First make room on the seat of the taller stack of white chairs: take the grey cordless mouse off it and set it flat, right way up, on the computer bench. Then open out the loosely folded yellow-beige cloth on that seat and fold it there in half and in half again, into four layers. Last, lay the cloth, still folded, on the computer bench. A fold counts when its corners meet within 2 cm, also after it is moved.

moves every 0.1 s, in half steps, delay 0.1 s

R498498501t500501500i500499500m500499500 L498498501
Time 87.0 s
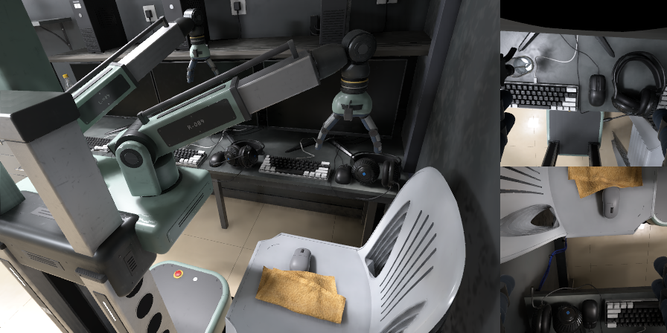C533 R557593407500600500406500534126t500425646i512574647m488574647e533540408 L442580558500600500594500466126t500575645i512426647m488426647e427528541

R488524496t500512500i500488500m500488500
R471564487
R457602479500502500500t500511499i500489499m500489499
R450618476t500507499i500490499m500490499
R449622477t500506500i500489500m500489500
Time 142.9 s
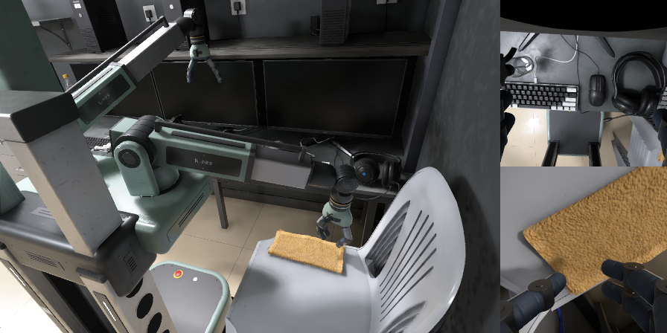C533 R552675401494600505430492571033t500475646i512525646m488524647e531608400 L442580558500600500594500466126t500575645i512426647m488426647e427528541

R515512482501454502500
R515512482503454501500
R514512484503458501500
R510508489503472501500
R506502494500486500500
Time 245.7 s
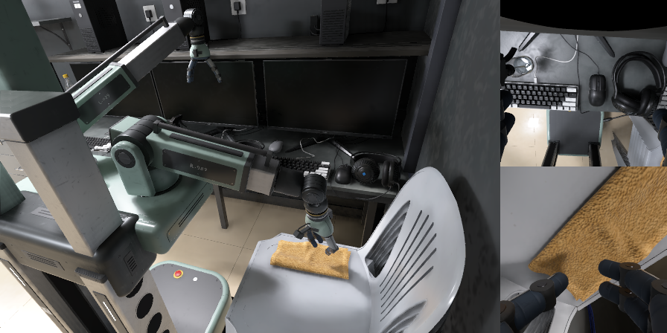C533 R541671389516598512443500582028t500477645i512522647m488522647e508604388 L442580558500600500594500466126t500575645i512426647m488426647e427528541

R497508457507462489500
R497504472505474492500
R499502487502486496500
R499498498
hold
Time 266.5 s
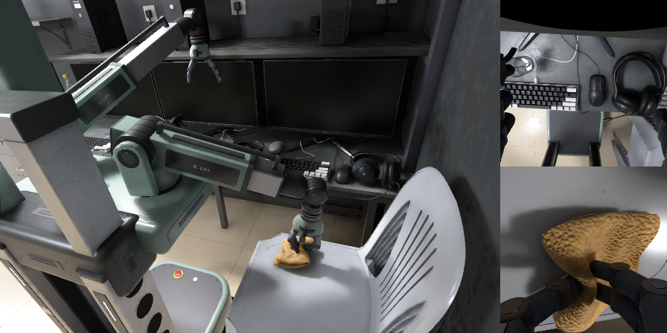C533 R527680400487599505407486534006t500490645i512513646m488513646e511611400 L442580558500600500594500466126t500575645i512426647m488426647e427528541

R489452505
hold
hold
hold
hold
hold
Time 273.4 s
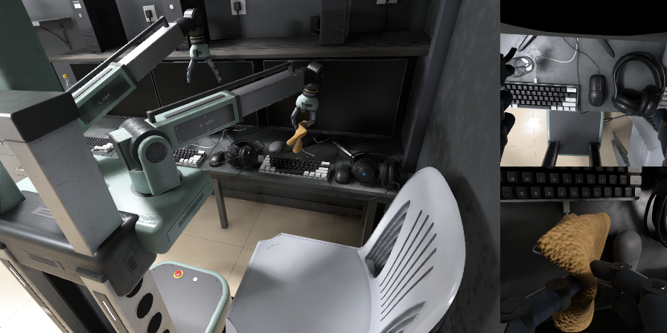C533 R544632526479597513408476532006t500491645i512513646m488513646e537573503 L442580558500600500594500466126t500575645i512426647m488426647e427528541

hold
hold
hold
hold
hold
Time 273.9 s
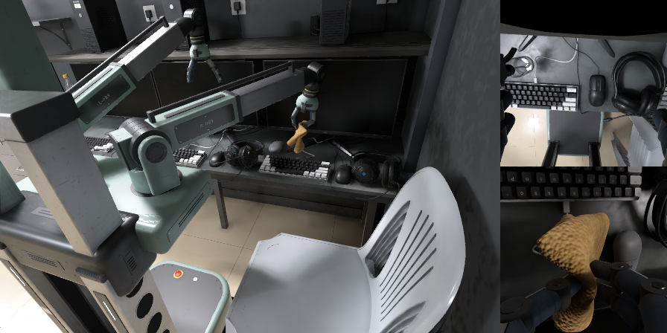C533 R544632526479597513408476532005t500491645i512513646m488513646e537573503 L442580558500600500594500466126t500575645i512426647m488426647e427528541

hold
hold
hold
hold
hold
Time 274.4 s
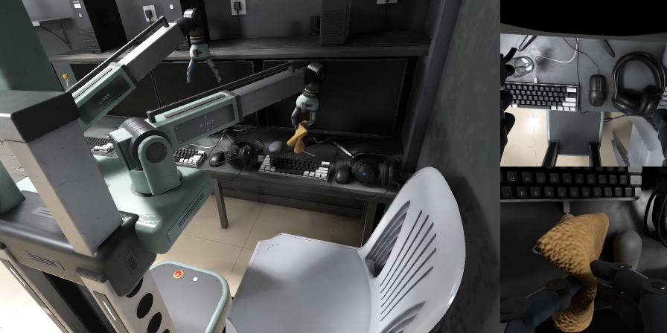C533 R544632526479597513408476532005t500491645i512513646m488513646e537573503 L442580558500600500594500466126t500575645i512426647m488426647e427528541

hold
hold
hold
hold
R496516500501500502500
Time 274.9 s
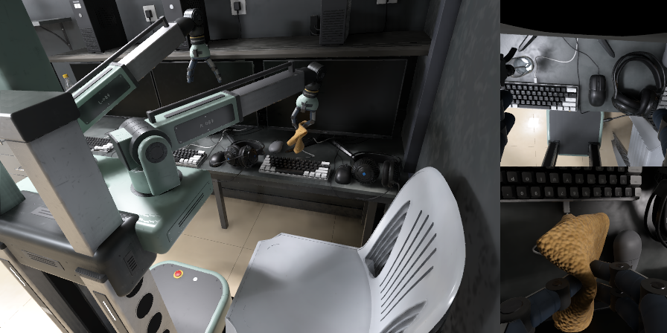C533 R544632526479597513408476532006t500491645i512513646m488513646e537573503 L442580558500600500594500466126t500575645i512426647m488426647e427528541

R493532500
R501546495504500500500
R517546490506500494500
R536542483508502490500
R549538480507502489500
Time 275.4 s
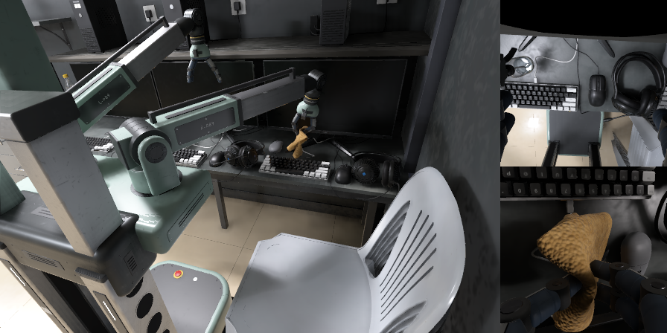C533 R546639526480597515408476532005t500491645i512513646m488513646e538579501 L442580558500600500594500466126t500575645i512426647m488426647e427528541

R552536478509502488500
R553534479508502486500
R552536478507502484500
R550540479506502482500
R550542479504502484500
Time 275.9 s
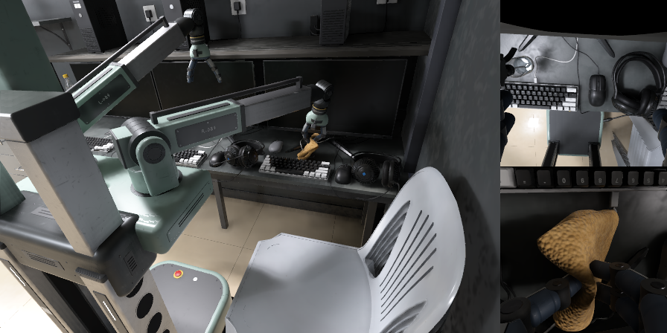C533 R557648521490597521407483532006t500491645i512513646m488513646e543586495 L442580558500600500594500466126t500575645i512426647m488426647e427528541

R547542481504502484500
R543540483502502485500
R537536484502502485500
R533536485502502487500
R529534487502502487500
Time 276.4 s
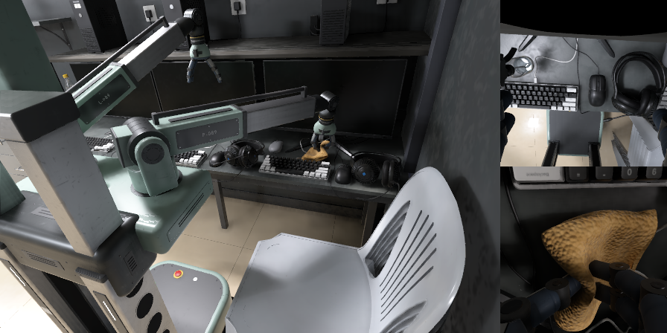C533 R568657518501597524406493533006t500490645i512513646m488513646e546594490 L442580558500600500594500466126t500575645i512426647m488426647e427528541

R529534490502502487500
R526532489500502488500
R516522492
R509510495500500496500
hold
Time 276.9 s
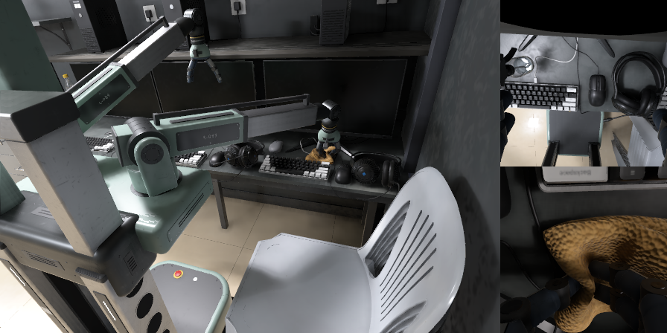C533 R573664515508597524406500534006t500490645i512512646m488513646e547601488 L442580558500600500594500466126t500575645i512426647m488426647e427528541

hold
hold
R500496500
R498494501t500509495i500492497m500493497
R498494501t500491499i500508500m500508500
Rt500480501i500517501m500516501
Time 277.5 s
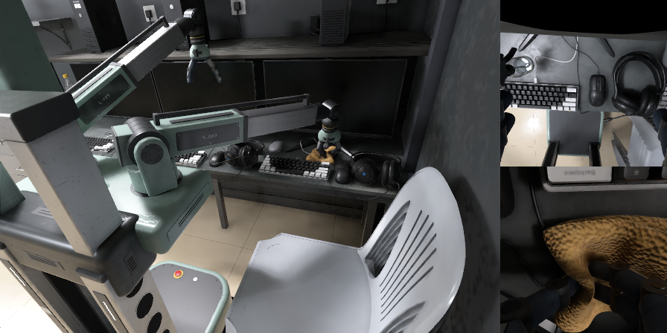C533 R574664515509597524406500534006t500489645i512512646m488513646e547601487 L442580558500600500594500466126t500575645i512426647m488426647e427528541

Rt500479500i500519501m500518501
Rt500483501i500518501
Rt500493500i500513500m500506500
Rt500499500i500509500m500501500
hold
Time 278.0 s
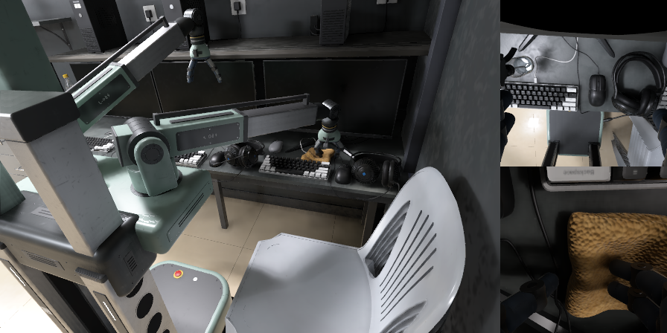C533 R574664515509597524406500534047t500467646i512533646m488531647e547601487 L442580558500600500594500466126t500575645i512426647m488426647e427528541

Ri500502500
hold
Ri500499500
Ri500498501
Ri500497501
Ri500496501
R500494500i500496500
R500474500i500496500
R497450499t500494500i500504500m500507500
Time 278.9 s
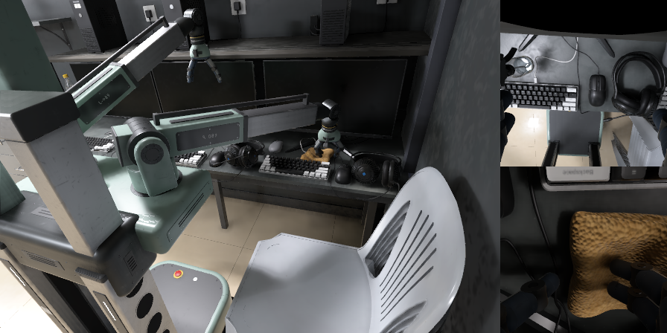C533 R573663515509597524406500534046t500468645i512532647m488530647e547601487 L442580558500600500594500466126t500575645i512426647m488426647e427528541

R489432502498500501500t500492500i500507500m500508500
R478428502497500502500t500493500
R458432507492500507500
R437440508487500510500
R423444512485500514500
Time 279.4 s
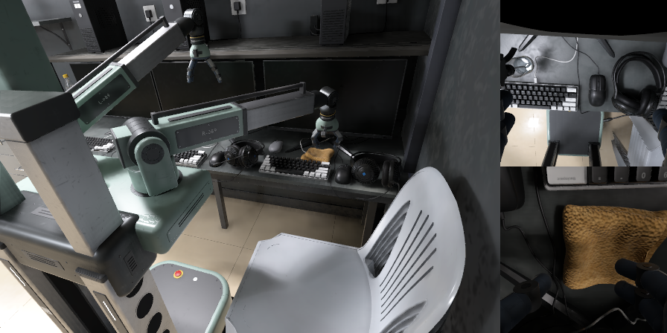C533 R569650516507597522406499534059t500461645i512538647m488537647e545590488 L442580558500600500594500466126t500575645i512426647m488426647e427528541

R417448510485500514500
R417448513485498514500
R420452511485498514500
R444466508
R472482503494500506500
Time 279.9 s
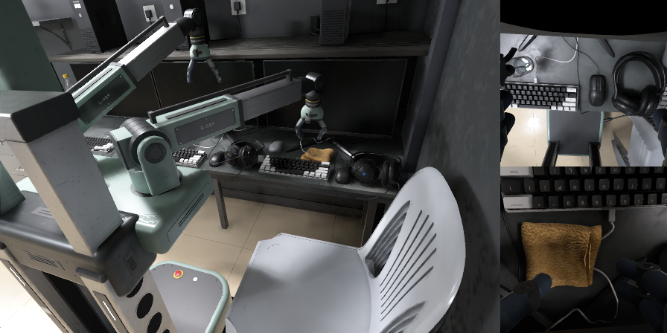C533 R551639518497599510406494533060t500461645i512538647m488538647e533578496 L442580558500600500594500466126t500575645i512426647m488426647e427528541

hold
hold
hold
hold
hold
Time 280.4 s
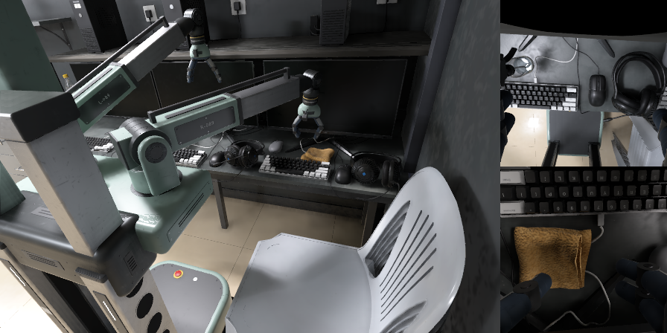C533 R550638518496599509406493534060t500461645i512538647m488538647e532578497 L442580558500600500594500466126t500575645i512426647m488426647e427528541

hold
hold
hold
hold
hold
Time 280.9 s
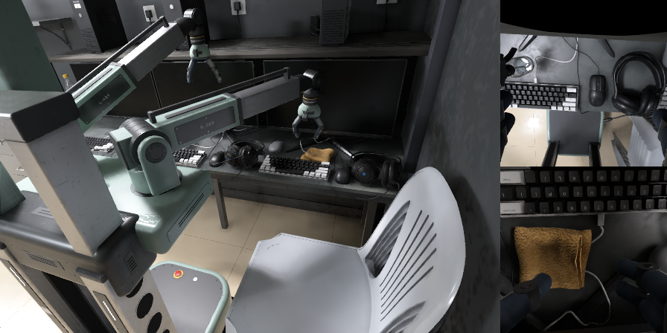C533 R550638518496599509406493534060t500461645i512538647m488538647e532578497 L442580558500600500594500466126t500575645i512426647m488426647e427528541

done
